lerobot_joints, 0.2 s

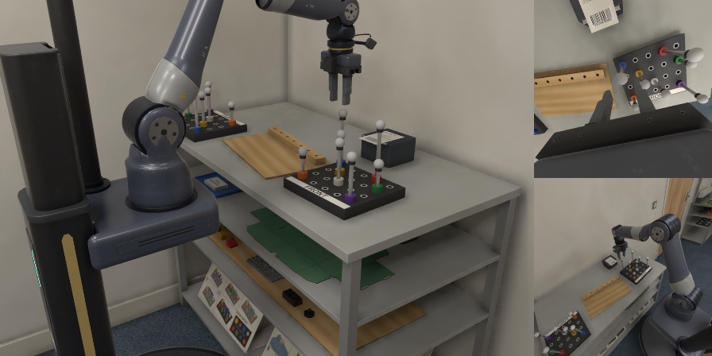R joints 1 36 67 0 75 -1, 578 -6 225, 3 0 -100, 0 -100 0, 41. Torso joints 527. Base. Camera -286 -1011 556, 49 78 -39, 84 -54 -2
{"j1.pos": 0.8, "j2.pos": 36.1, "j3.pos": 66.9, "j4.pos": 0.2, "j5.pos": 75.4, "j6.pos": -0.7, "grip.pos": 37, "t1.pos": 527.3, "forward.pos": 0.0, "left.pos": 0.0, "turn_left.pos": 0.0}

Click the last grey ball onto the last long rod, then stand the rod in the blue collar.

{"j1.pos": 0.9, "j2.pos": 28.7, "j3.pos": 74.4, "j4.pos": 0.2, "j5.pos": 75.5, "j6.pos": -0.8, "grip.pos": 57, "t1.pos": 527.2, "forward.pos": 0.1, "left.pos": 0.1, "turn_left.pos": 0.0}
